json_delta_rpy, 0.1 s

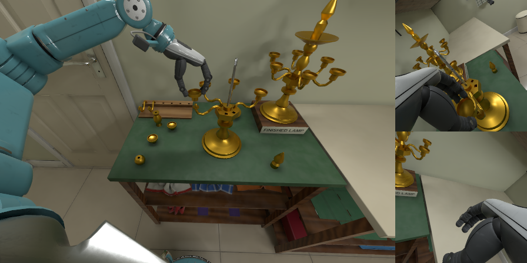R 455 -332 295, 5 12 -99, 91 -41 0, 52, tips 15 13 124, 24 80 125, 6 80 125. L 519 209 260, -7 -13 -99, -63 77 -6, 36, tips 15 -21 124, 24 -72 125, 6 -72 125. Base. Camera 171 34 489, 63 30 -72, 43 -90 0

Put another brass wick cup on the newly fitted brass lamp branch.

{"right": {"grip": 0.54}, "left": {"position": {"x": -0.6, "y": -1.0, "z": -3.8}, "rotation": {"roll": -0.1, "pitch": 0.3, "yaw": 0.0}, "grip": 0.22}}
